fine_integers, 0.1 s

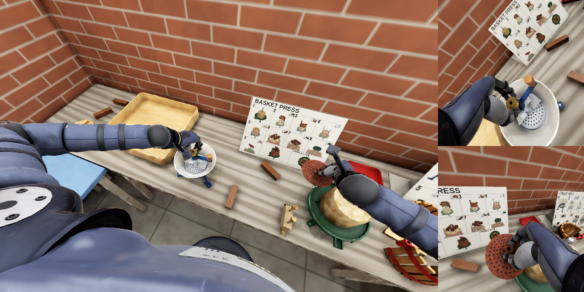R 488 -255 998, 29 30 -91, 72 -69 0, 7, tips 16 32 124, 15 62 125, 7 45 63, -10 43 56, -22 41 51. L 450 236 955, -1 1 -100, -93 38 1, 22, tips 17 -29 123, 24 -66 125, 4 -67 125, -10 -41 57, -21 -41 52. Base. Head 17 55. Camera 119 21 1543, 55 17 -82, 29 -96 0
48790,-25546,99787,-26824,-11379,-5911,683,1581,3164,12449,1532,6212,12496,654,4481,6293,-974,4274,5619,-2162,4137,5096,45033,23569,95512,17502,-26022,-189,2184,1651,-2934,12349,2372,-6554,12479,403,-6681,12494,-1013,-4135,5715,-2137,-4063,5221,0,0,0,2974,9593

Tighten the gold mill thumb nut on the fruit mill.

48767,-25544,99847,-26835,-11403,-5885,0,1731,4268,12146,1673,5049,12119,648,4438,6296,-984,4297,5610,-2114,4114,5149,45040,23640,95505,13528,-28291,-56,684,1844,-6443,10712,2093,-4663,11767,491,-4674,11573,-1050,-4172,5678,-2130,-4159,5146,-4,5,3,2981,9594
